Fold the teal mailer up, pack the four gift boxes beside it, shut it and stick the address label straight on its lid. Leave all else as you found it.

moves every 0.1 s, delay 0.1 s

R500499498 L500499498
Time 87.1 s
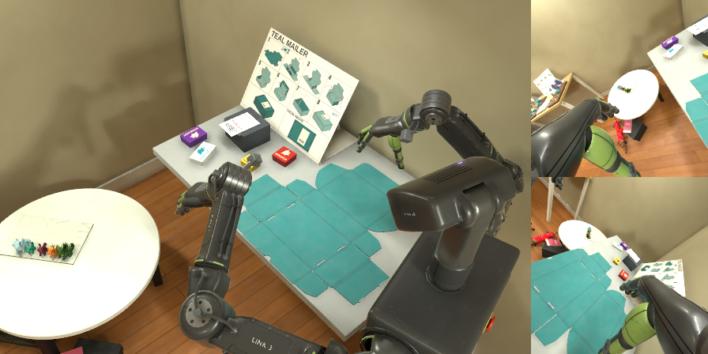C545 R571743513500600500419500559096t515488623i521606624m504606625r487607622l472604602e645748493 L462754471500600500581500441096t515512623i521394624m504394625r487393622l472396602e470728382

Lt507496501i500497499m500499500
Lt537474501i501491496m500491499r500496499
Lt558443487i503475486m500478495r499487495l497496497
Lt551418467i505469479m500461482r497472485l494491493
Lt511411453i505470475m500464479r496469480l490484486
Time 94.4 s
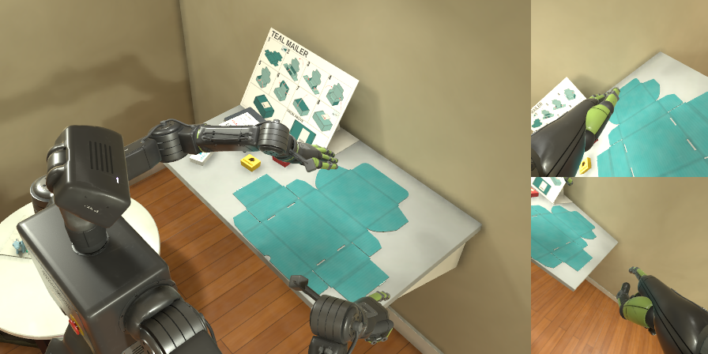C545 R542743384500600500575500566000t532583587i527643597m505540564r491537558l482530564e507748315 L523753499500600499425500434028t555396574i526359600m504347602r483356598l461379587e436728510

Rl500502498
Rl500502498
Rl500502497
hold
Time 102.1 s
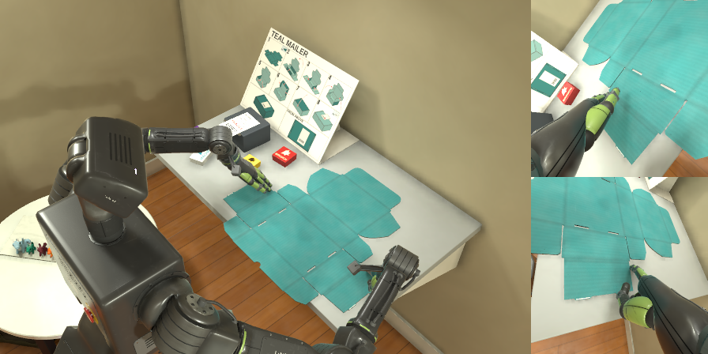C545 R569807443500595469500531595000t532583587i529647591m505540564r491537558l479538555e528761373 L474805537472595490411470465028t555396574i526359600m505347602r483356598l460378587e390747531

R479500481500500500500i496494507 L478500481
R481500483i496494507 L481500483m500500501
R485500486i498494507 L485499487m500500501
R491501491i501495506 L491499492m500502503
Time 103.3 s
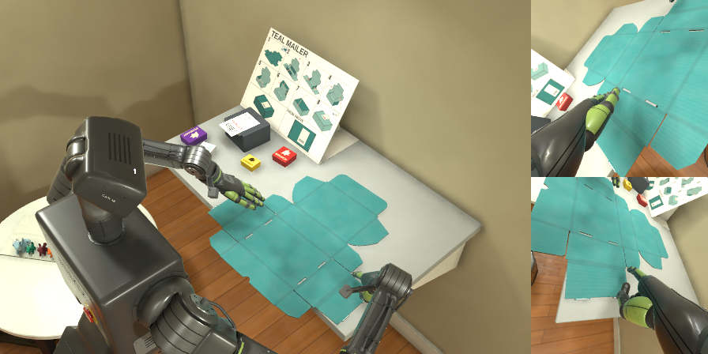C545 R565804438510599487485514598000t532583587i530643597m505540564r491537558l479538555e525764360 L471801514488599496406488468028t555396574i526359600m504347602r483356598l460378586e379748530

R513506512513488495500i499501498 L521513457505504485500
R514506512513488495500 L521512458505505485500
R513505513514488495500i500502497 L522512459505505485500e512531481
R513503514514488495500i500504495 L523512460505504484500l500499499e512531478
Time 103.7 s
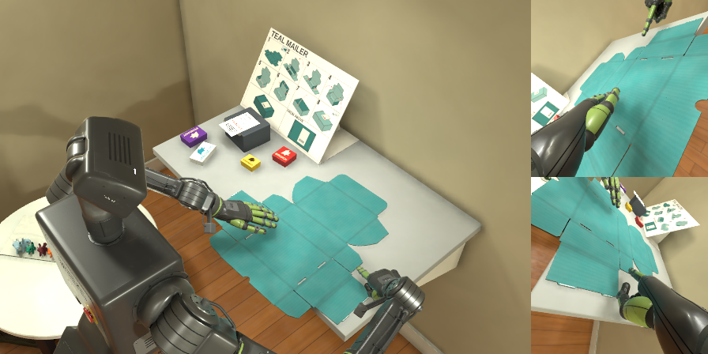C545 R571807444517598510467496594000t532583587i527643598m505540564r491537558l479538555e524766363 L481807495511599502404511474028t555396574i526359600m504347602r483356598l460378586e383761523

R512503515514487495500i500504495 L523513461505504484500e511533474
R513503516514488495500 L518519472504503484500l500499498e501530472
R512503517513488495500i500500499 L512527487504501484500l499498497e489526472
R507500513509491496500i500499501 L505522496503501488500e488516480
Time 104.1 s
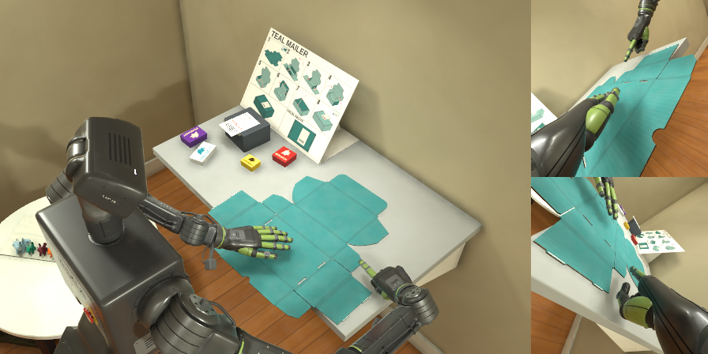C545 R579809452520591536448479583000t532583587i527646593m505540564r491537558l479538555e525766375 L492815479537593508410538481028t555396574i526359600m504347602r483356598l460378586e385777509

R502500505i500498502 L500510500l499498498
R500499500i500498503
Ll500499498
L499499500
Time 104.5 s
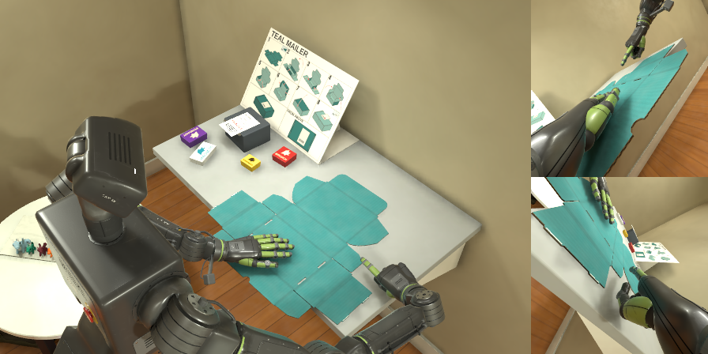C545 R580809455520589542442476578000t532583587i527645595m505540564r491537558l479538555e525765378 L493819479544589509412545482028t555396574i526359600m504347602r483356598l460376585e384779507

Ll500501501
Ri500500499
L498499501
Ri500500499
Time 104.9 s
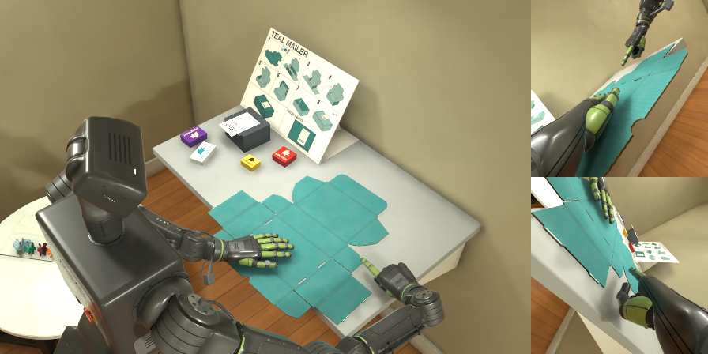C545 R580809455520589542443476578000t532583587i527643597m505540564r491537558l479538555e525765378 L493819479544589509412545482028t555396574i526359600m504347602r483356598l460377585e383779507

hold
hold
R496497494494505502500
R492496488488510503500
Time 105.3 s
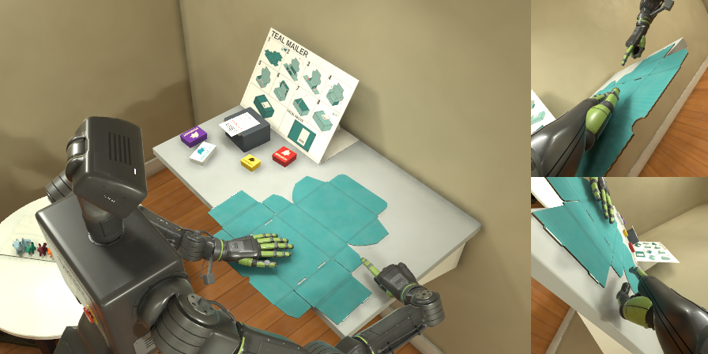C545 R580809455520589541444477579000t532583587i527643596m505540564r491537558l479538555e525765377 L493819479544589509412545482028t555396574i526359600m504347602r483356598l460377585e383779507

R491495487486511504500
R491494488486511504500
R491494489486512504500
R491494490487512505500
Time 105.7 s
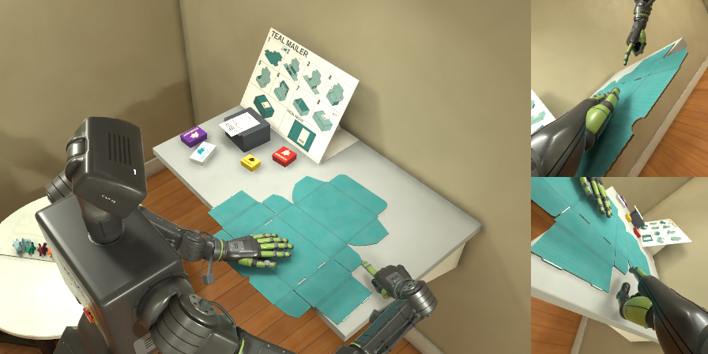C545 R577807448519596518459492591000t532583587i527643596m505540564r491537558l479538555e525765370 L493819479544589509412545482028t555396574i526359600m504347602r483356598l460377585e383779507

R491493491487511505500
R490492492486511504500
R490492493486512504500
R490492493486512505500
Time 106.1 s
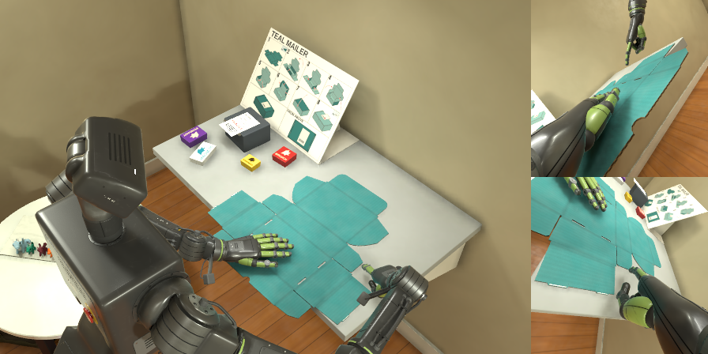C545 R573805444514599495476509597000t532583587i527643596m505540564r491537558l479538555e526763367 L493819479544589509412545482029t555396574i526359600m504347602r483356598l460377585e383779507

R491492494486511505500 Li500500499
R491493496486511504500
R492501497490508503500
R492509496494505502500 Li501496495
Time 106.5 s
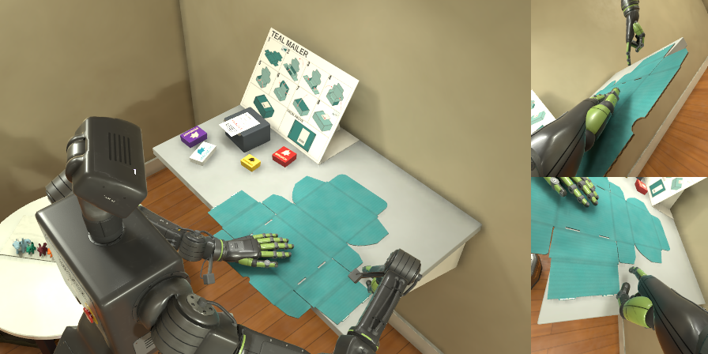C545 R569803441505596473492527596000t532583587i527643596m505540564r491537558l479538555e529760370 L493819479544589509412545482027t555396574i526361602m504347602r483356598l460377585e383779507

R493511494497503501500
R492509493
R491505492
R490500491i500499501
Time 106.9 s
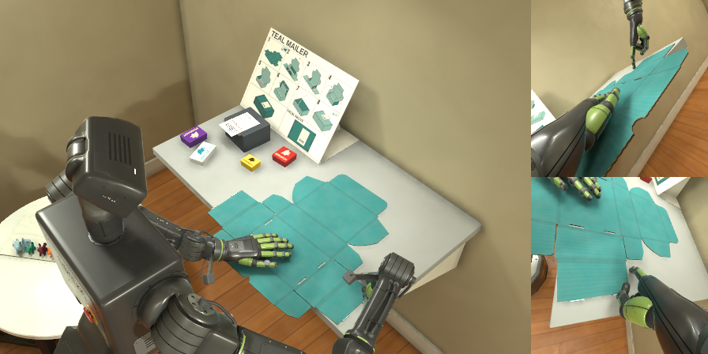C545 R566807438502595470495530595000t532583587i526644595m505540564r491537558l479538555e527762369 L493819479544589509412545482028t555396574i527360601m504347602r483356598l460377585e383779507

R490500491i501497505
R490499490i502496505
R490499490i503496505
R490500491i503494506
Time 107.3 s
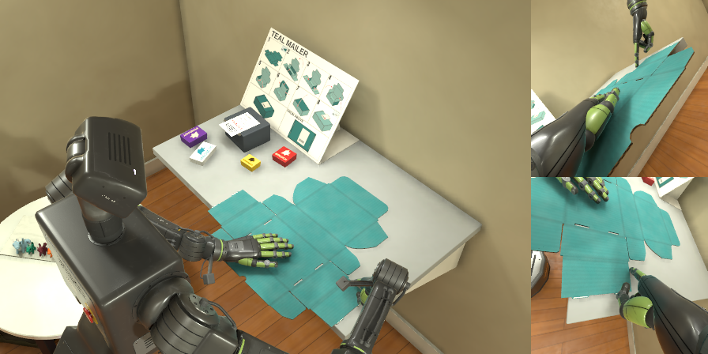C545 R562807434502595470495530595000t532583587i527644597m505540564r491537558l479538555e526763363 L493819479544589509412545482028t555396574i527359601m504347602r483356598l460377585e383779507

R493500494
R498499498499499500500i502496504
R506491504502496500500i500498502
R512483510506493498500i499500500
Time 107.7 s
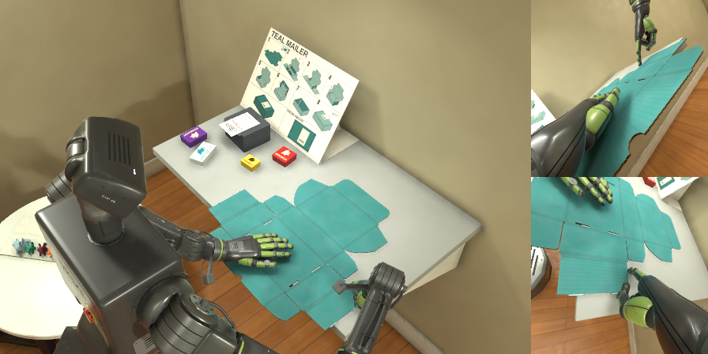C545 R560807433502596471494529595000t532583587i529641599m505540564r491537558l479538555e525763360 L493819479544589509412545482028t555396574i527359601m504347602r483356598l460377585e383779507

R515488512510491497500i498503497
R514499511512489496500
R513505511513488496500i499502498
R512505511514488496500
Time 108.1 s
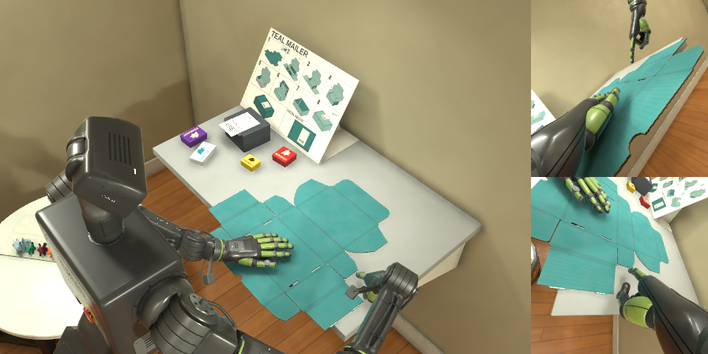C545 R567804438510599487481515597000t532583587i527643598m505540564r491537558l479538555e526762362 L493819479544589509412545482028t555396574i527359601m504347602r483356598l460377585e383779508

R513505512514488496500
R513505513514487496500
R513504515514487496500
R512504515514488496500
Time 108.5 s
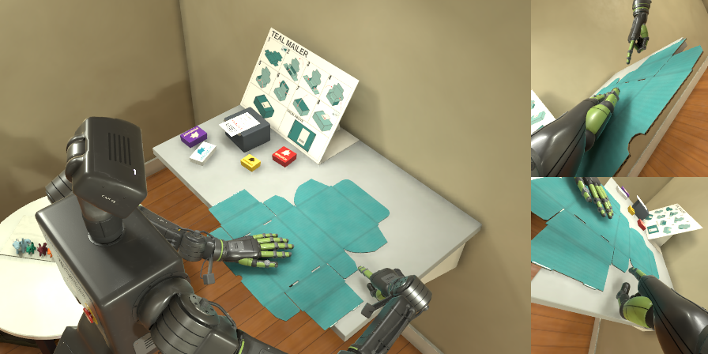C545 R573807445516598510462497593000t532583587i527643597m505540564r491537558l479538555e525764365 L493819479544589509412545482028t555396574i527359601m504347602r483356598l460377585e383779507

R512504516514488496500
R512503517514488495500
R511503518513488495500
R510502517513488496500
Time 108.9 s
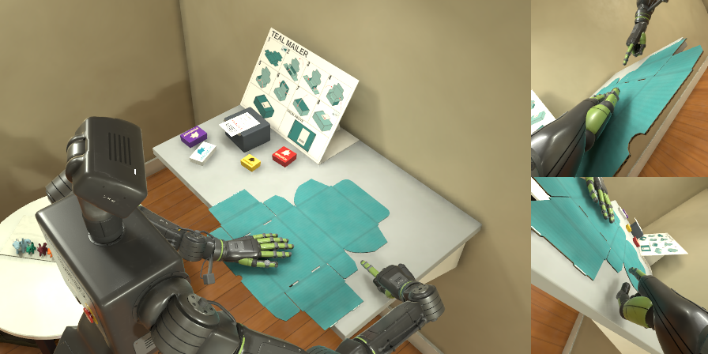C545 R580809454518592536444480580000t532583587i527643597m505540564r491537558l479538555e527763378 L493819479544589509412545482028t555396574i527359601m504347602r483356598l460377585e383779507

R505500511508492497500
hold
hold
hold
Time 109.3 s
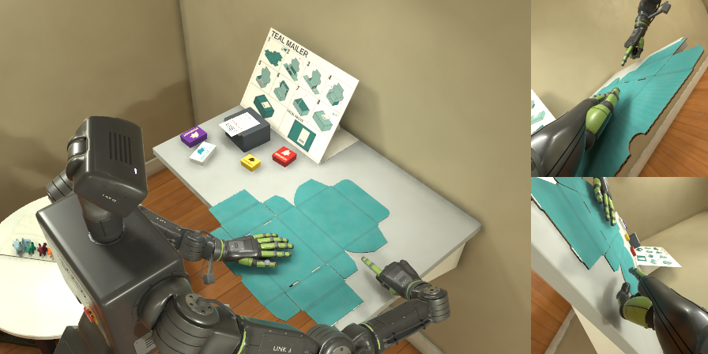C545 R582809457517589543437476574000t532583587i527643597m505540564r491537558l479538555e528760384 L493819479544589509412545482028t555396574i527359601m504347602r483356598l460377585e383779507

L502507500502501497500
L505514500504502495500
L505511500506502492500
L504505502508501489500
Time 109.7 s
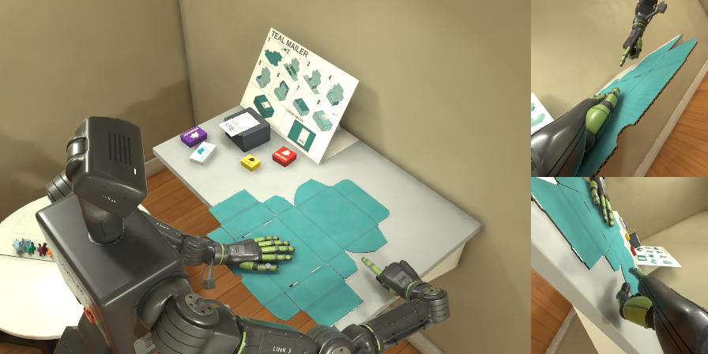C545 R582809457517589543438476574000t532583587i527643597m505540564r491537558l479538555e528760384 L495823479549587512415550485028t555396574i527359600m504347602r483356598l460377585e383781505

L503503503510501488500t503501500
L503503503510500487500e493512479
L503502503510500487500
L503502503510500488500t502500500
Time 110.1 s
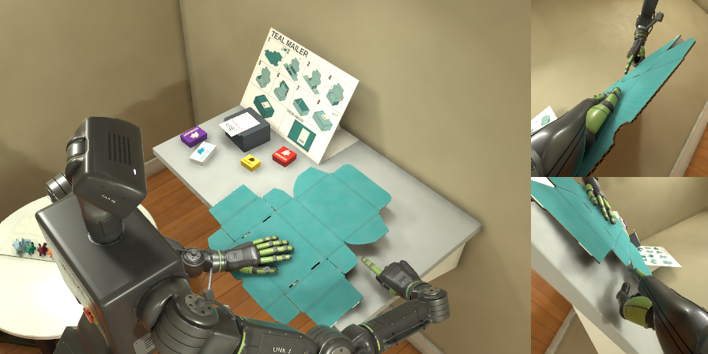C545 R582809457517589543438476574000t532583587i527643597m505540564r491537558l479538555e528760384 L498823481565572524427568495029t557397574i527359600m504347602r483356598l460377585e378787495

L503501503510500488500
R498499502 L504501503510500488500t500499500i500498496
R490500513 L502500503506500492500t497499500i500497496
R480500524
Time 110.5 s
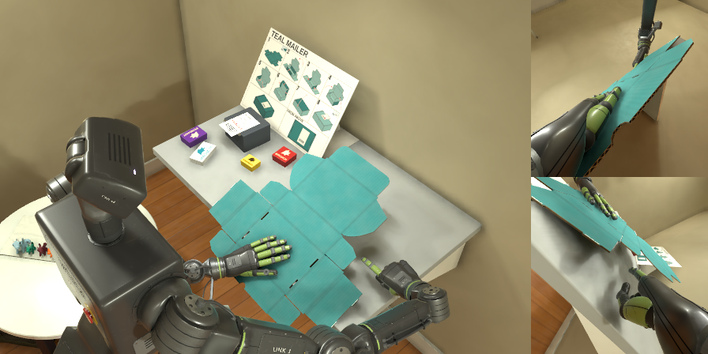C545 R581809458517589543438476574000t532583587i527643597m505540564r491537558l479538555e528760384 L500823483575558532438578504029t558397574i526358599m504347602r483356598l460377585e380788492

R475501529500499500500 Li501500499
R475501530 L500499501t497499500i501499498
R476501530500499500500 Li501498497
R478500527 L499500500500500501500t501500500i500497496
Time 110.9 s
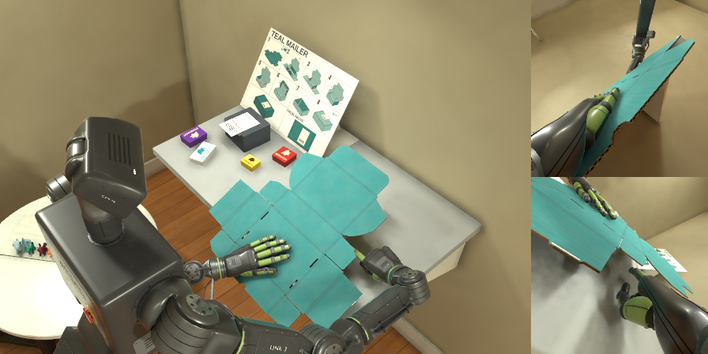C545 R571810471517589543437476574000t532583587i527643597m505540564r491537558l479538555e524765387 L500823483575557533439579504027t554395574i527359600m504347602r483356598l460377585e380788492

R486499516501499501500 L497501498496500506500t499500500i500497495
R494497505 L495501497491500512500t501500501i500497495
R498496500501499501500 L494500496489500514500i500497495
R498496499501499501500 L495499496488500514500i500498495
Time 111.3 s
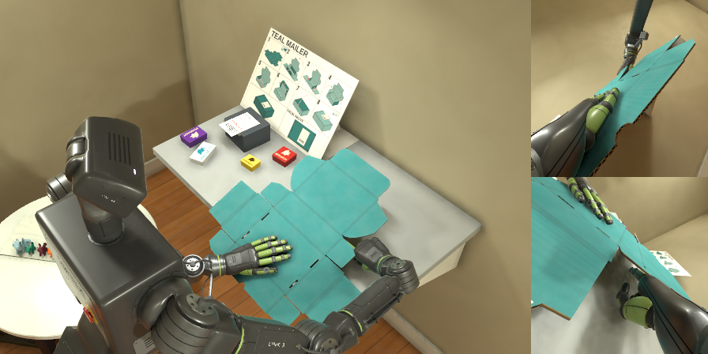C545 R567810477515589544436475573000t532583587i527643597m505540564r491537558l479538555e522766391 L498824482568568527430571498029t554396574i527357598m504347602r483356597l460377585e378789491

R498496499501499501500 L495499496488500514500t501500500i500498495
R498495499501499501500i501501498 L494500496488499515500t501500500i500497494
R498495499501499502500i501503496 L494501496489498517500i500501501r500501502
R498494499501498502500i502503495 L495502497490497519500i500502504r499502503l501501501e521486527
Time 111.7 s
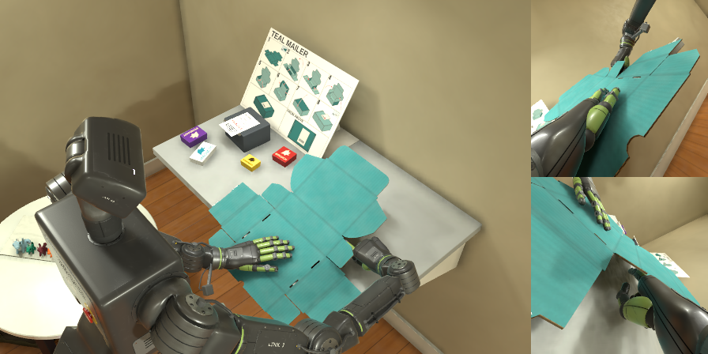C545 R566809477513588545436473572000t532583587i527642599m505540564r491537558l479538555e522766391 L495823479554583514418555487032t556396575i527354592m505343598r483352593l460376583e378785497

R498494500i501504494 L495504496491495520500t501500500i500502504e525489522
R498494500501499501500i501505493 L496505495493494520500i500501502r499504506l501502503
R498495500501499502500i500507492 L496506496495496515500t499500500r499505507l500503503
R498495500i499505495 L497507498t498499500i500503504m500506508r500506508l500503503
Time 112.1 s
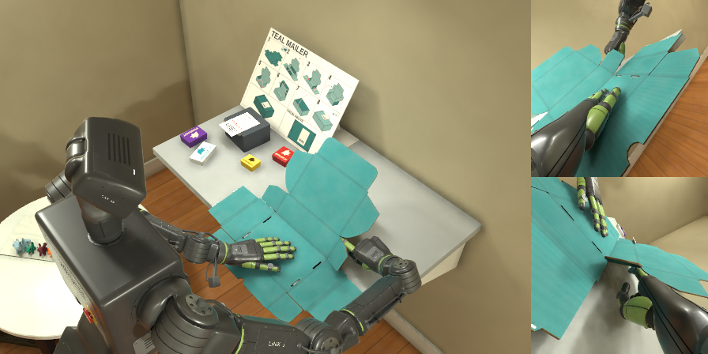C545 R566808476511588545435472571000t532583587i527643597m505540564r491537558l479538555e523765391 L493822477535593509409536478034t556396574i526353593m504342595r482351592l460376584e386782504

Ri499502498 Lt499500500m500507509r500506508
R498496500501500500500i498501499 Li501504505m501508510l500502502
Ri498500499 Li501505506m501509511r501506507l501502503
Ri499502497 Lt501500500i501505506m501510511r501507507l500501502
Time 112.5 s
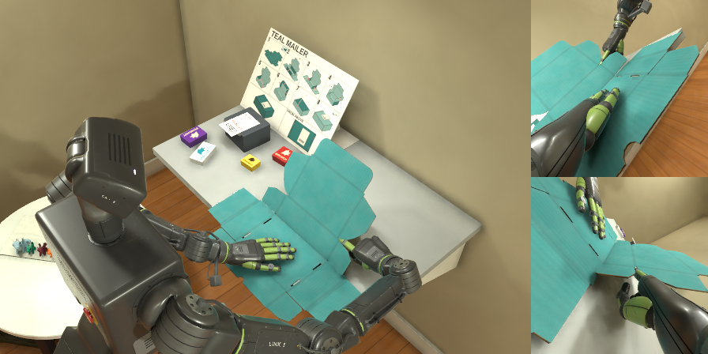C545 R565808476511588546435471570000t532583587i526643597m505540564r491537558l479538555e523765391 L493822477533594509409534477032t555396574i526354594m504343597r481352594l460378586e387782505

Ri499503495 Li501505506m501510511l501501502
Li501505506m501510511r501507507l500501500
Ri500505493 Li501505506m501511512r501507508l500501501
R495496497497499504500i500506492 L496510499t501500500m501512512
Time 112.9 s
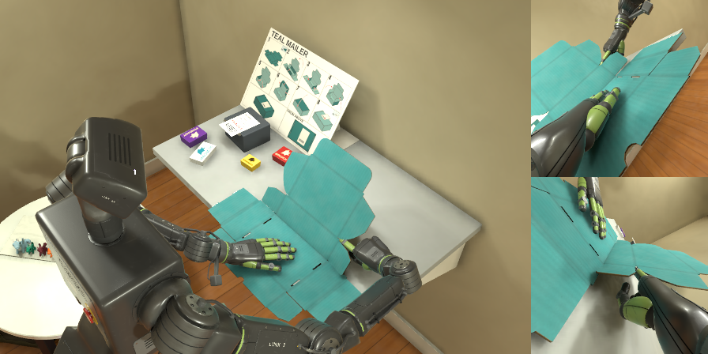C545 R565808476511588546435471570000t532583587i527642598m505540564r491537558l479538555e523765391 L494821477534594509409535477031t556396575i526356596m504345599r482354596l460379587e387782505

R490495492493499509500i500506493 L495512498m502512512r502507508l500499499
R488494490491499511500i499504496 L495513498m502512512r502508508
R488494490491498511500i499502498 L495513498i502504504m502512513l500498498
R487493490494494507500 L494514497t499500500
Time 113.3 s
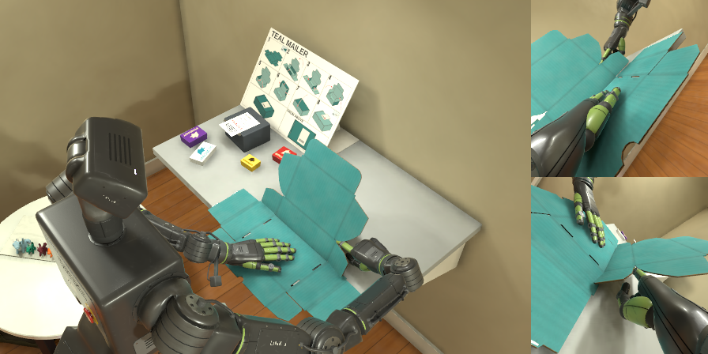C545 R562808473500593537437471572000t532583587i526644597m505540564r491537558l479538555e523764391 L494822477534594509409535477031t557396574i526356596m504345600r482355597l460378586e387782504

R485492490498491502500 L494514497m502513513
R485489489497490496500i502505494 Li501505506m502512512
R485488487493491490500i504505493e504501482
R483492484491494488500i507503495e503502476 Li501506506m501513513r502508508
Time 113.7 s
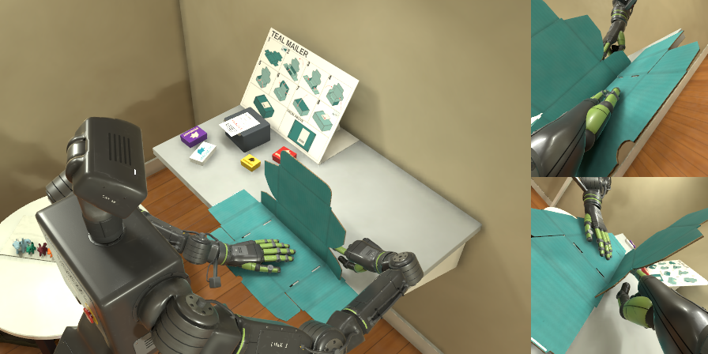C545 R556805468497595530428477566000t532583587i524644596m505540564r491537558l479538555e524764389 L493822477535593509410536477031t556396574i527356596m504345600r482355597l460377585e386782504

R481497482490497488500i509503495 Lm501514513
R483502484492498491500i510500498 Lm501514513r501508509
R487505489494498495500i509497503 Lr501508509
R493504494496499497500i508493507 L496513500498499508500m501513513
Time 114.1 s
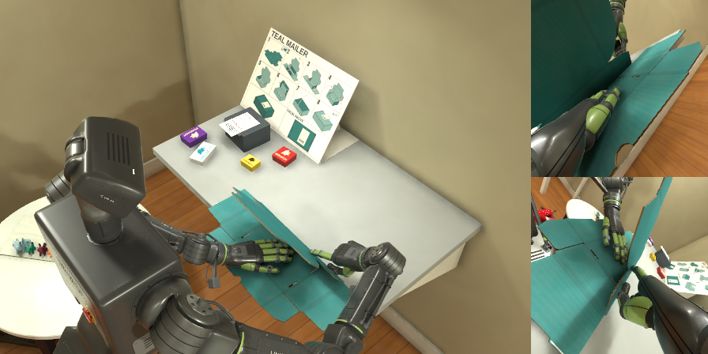C545 R549804462511598518425496566000t532583587i528646592m505540564r491537558l479538555e525765379 L493822476535593509410536477030t556396574i527357597m505347601r483356598l460377585e386782504

R497503496498500498500i506496505 Li501505506r501507507
R498503496498500498500i504496505 Li500505506m500513513
Ri502497505 Lr500507507
R506501504502498502500i500497505
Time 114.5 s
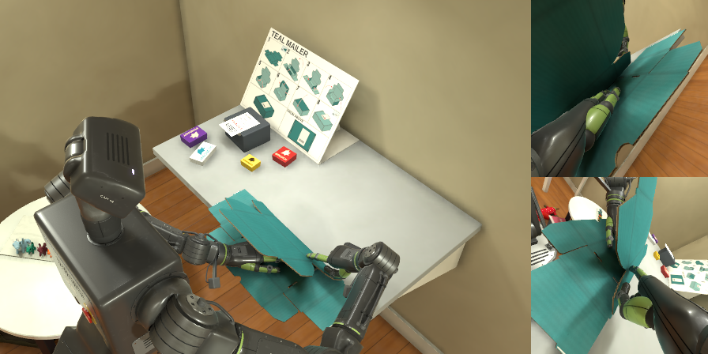C545 R548804460513598515425500567000t532583587i528645594m505540564r491537558l479538555e524766377 L493822476535593510410536477030t556396574i528357597m505346602r483356598l460377585e386782504

R515498513507497507500i500495506 Li500505505r500506506
R519500518510499510500i498496505 Li500505505m500514513
R519504519510503512500i498503496 Lr500506506
R517509516507508511500i498504495
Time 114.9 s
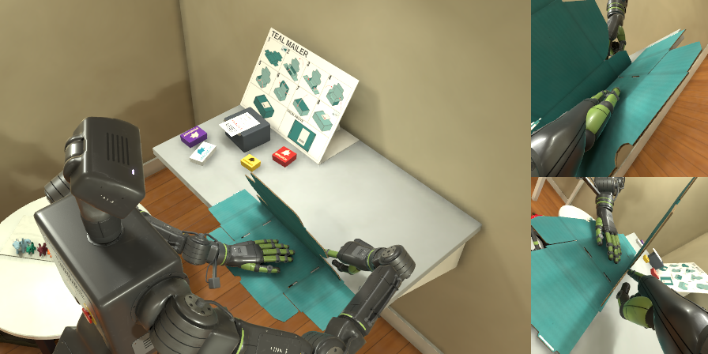C545 R554804466501597526426483565000t532583587i526640601m505540564r491537558l479538555e525764384 L493822476535593509410536477030t556396574i527357597m505346602r483356598l460377585e386782504

R516511512504512509500
R518512501499514504500i500504495 Lm499514513
R522512487495514498500i502504495
R525511472494512495500 Li499505505r500505505
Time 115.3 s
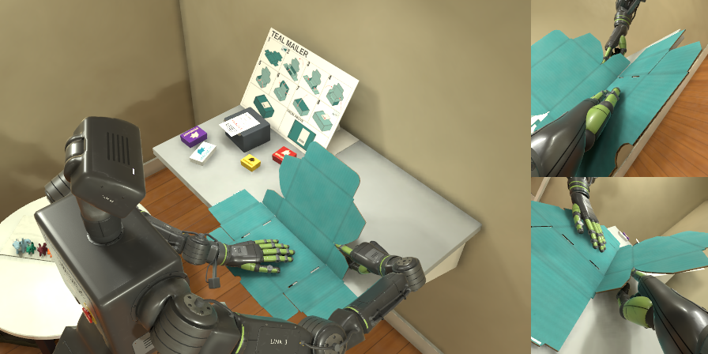C545 R561809468496596529441474576000t532583587i525644596m505540564r491537558l479538555e525762391 L493822476535593509410536478030t556396574i527357597m505347602r483356598l460377585e386782504

R524509462495510495500
R516505471496506497500i501500500 Lr500505505
R506502488i500499501
hold
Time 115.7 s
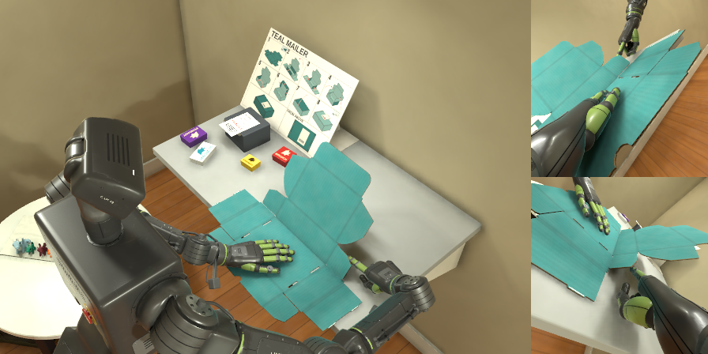C545 R570812456504597523449482584000t532583587i527646593m505540564r491537558l479538555e525764380 L493822476535593510410536478030t556396574i526357597m504346602r482356598l460377585e386782504

Ri500499501
Ri500498502
Li500505506m500514514r501504505
Li501505506
R500500502
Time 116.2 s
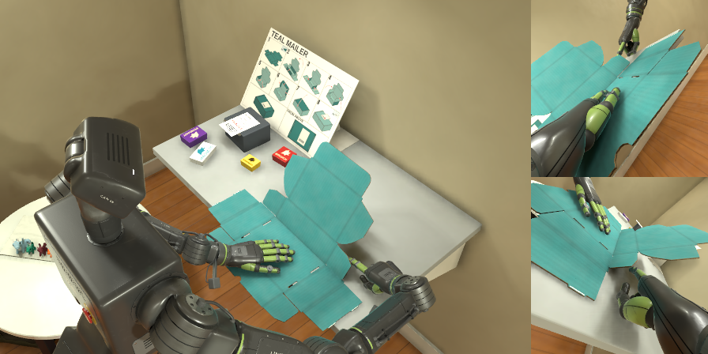C545 R570812456504597523449483584000t532583587i527644596m505540564r491537558l479538555e525764380 L493822476535593509410536478030t556396574i526357597m504346601r482356598l460377585e386782504

Lm501515514
Lm501514513r500504504
hold
Lm500515514
R496497496
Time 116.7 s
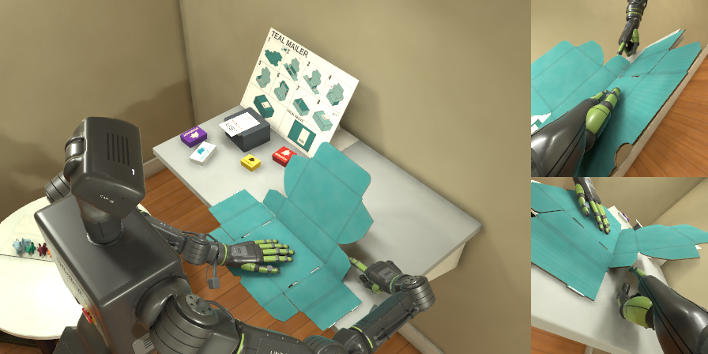C545 R570812456504597522449483584000t532583587i527643597m505540564r491537558l479538555e525764381 L493822476535593509410536477030t556396574i527356597m505346601r482355598l460377585e386782504

R487491486500502500500
R478487479499503501500
R471486480497503502500e494507461
R467488486494504503500
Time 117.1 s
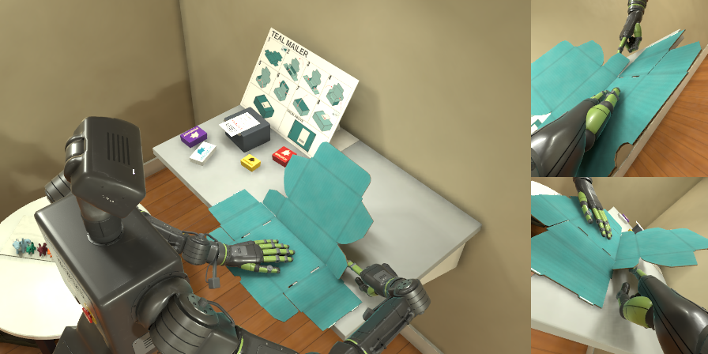C545 R565809451505597522452483586000t532583587i526643597m505540564r491537558l479538555e523768371 L493822476535593509410536478030t556396574i527356597m504346601r482355598l460377585e386782504

R465489493492507503500i501500500
R465489500491509503500i502500500 Li500505505m500516515
R465491507490511503500i503500500 Lr501504504
R468494513490512502500i504500500 Li500506505
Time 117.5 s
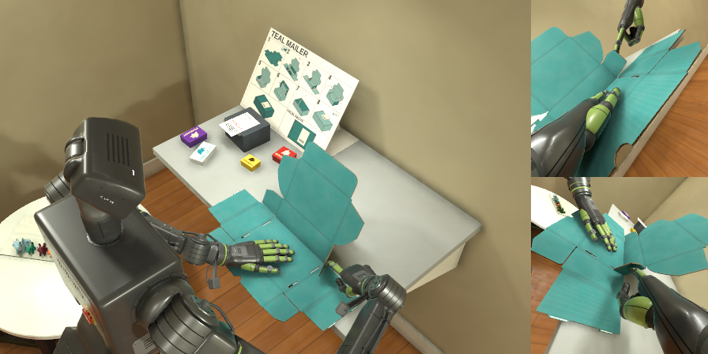C545 R550805447502599511461491592000t532583587i526643597m505540564r491537558l479538555e521769359 L493822476535593509410536477030t556396574i527356597m504346601r482355598l460377585e386782504

R472496519492514501500i504500500
R477499523493515501500 Li500506506
R483504525494516500500i500501499 Li501505505
R491505519496511500500i497502498 Li501504505
